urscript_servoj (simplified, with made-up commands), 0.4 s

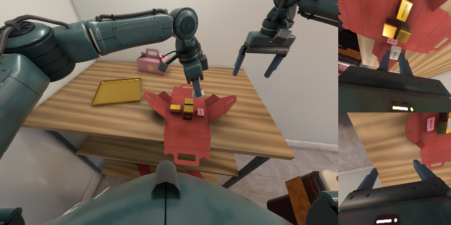R joints 116 48 -103 82 -74 99 -138, 509 -303 963, 0 -1 -100, 15 99 -1, 98. L joints 102 5 -90 75 109 -75 -22, 470 -111 917, -1 -34 -94, 100 -3 0, 25. Torso joints 250. Base. Head -1 46. Camera 110 -2 1178, 69 -1 -72, -2 -100 0
right: servoj([2.0322, 0.8411, -1.8054, 1.4343, -1.2936, 1.7261, -2.4097])
right: rq_move(27)
left: servoj([1.7788, 0.0868, -1.5754, 1.3137, 1.8939, -1.3102, -0.3855])
left: rq_move(196)
set_torso([0.250])
set_base([0.000, 0.000, 0.0000])
set_head([-0.0193, 0.8046])

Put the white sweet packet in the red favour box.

right: servoj([2.0333, 0.8408, -1.8047, 1.4335, -1.2929, 1.7276, -2.4098])
left: servoj([1.6866, 0.0261, -1.6209, 1.2959, 1.8476, -1.2386, -0.4683])
left: rq_move(201)
set_torso([0.249])
